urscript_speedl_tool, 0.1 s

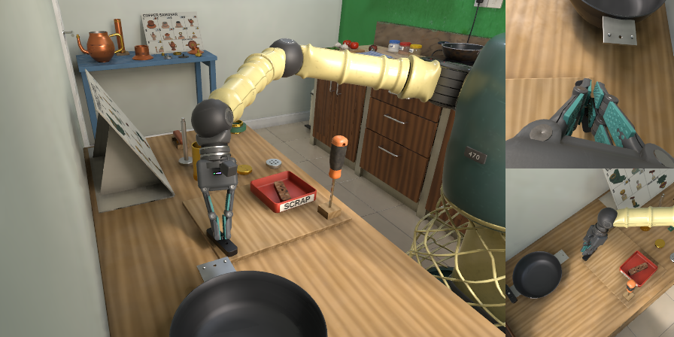R -63 475 632, 9 87 -48, -98 0 -17, 8. Base. Camera 531, 0 46 89, 100 0 0

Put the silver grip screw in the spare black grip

speedl(in_tool([-0.006, 0.000, 0.005, 0.02, 0.00, -0.04]), a=5)
rq_move(255)
set_base([0.000, 0.000, 0.00])
